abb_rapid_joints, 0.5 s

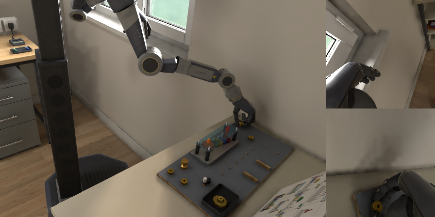R joints 22 32 -1 44 -6 -39 11, 594 -417 26, 0 0 -100, 88 -48 0, 15, tips 15 32 124, 23 62 125, 6 61 125, -9 40 63, -21 39 57. L joints -91 -39 77 137 34 -93 20, 315 178 253, -16 6 -98, -93 34 17, 96, tips 15 12 123, 21 -106 124, 4 -106 125, -13 -107 122, -28 -104 102. Torso joints 733. Base. Camera -163 -1142 671, 39 76 -53, 91 -41 8
T_ROB_R: MoveAbsJ [22.5,31.8,-0.9,44.0,-6.4,-39.0,10.8], vmax, fine, tool0;
T_ROB_R: g_MoveTo 14.6;
T_ROB_R: Set_thumb [15.2,32.4,123.8];
T_ROB_R: Set_index [23.4,62.4,124.8];
T_ROB_R: Set_middle [6.2,61.5,124.9];
T_ROB_R: Set_ring [-9.5,40.2,63.1];
T_ROB_R: Set_little [-20.6,39.0,56.8];
T_ROB_L: MoveAbsJ [-91.4,-38.8,76.9,136.9,33.9,-92.8,19.6], vmax, fine, tool0;
T_ROB_L: g_MoveTo 96.0;
T_ROB_L: Set_thumb [15.0,12.1,123.1];
T_ROB_L: Set_index [21.1,-105.7,124.2];
T_ROB_L: Set_middle [4.0,-106.2,125.3];
T_ROB_L: Set_ring [-12.5,-106.9,121.6];
T_ROB_L: Set_little [-28.1,-104.4,102.2];
Set_torso [733.0];
Set_base [0.0,0.0,0.0];

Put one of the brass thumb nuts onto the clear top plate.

T_ROB_R: MoveAbsJ [29.6,30.6,-5.2,57.2,11.0,-51.0,-13.9], vmax, fine, tool0;
T_ROB_R: g_MoveTo 0.2;
T_ROB_R: Set_thumb [15.8,41.9,121.1];
T_ROB_R: Set_index [22.6,57.9,123.9];
T_ROB_R: Set_middle [6.2,56.0,123.4];
T_ROB_R: Set_ring [-10.0,40.7,57.9];
T_ROB_R: Set_little [-20.6,39.7,53.1];
T_ROB_L: MoveAbsJ [-91.4,-38.8,77.0,137.0,33.9,-92.9,19.6], vmax, fine, tool0;
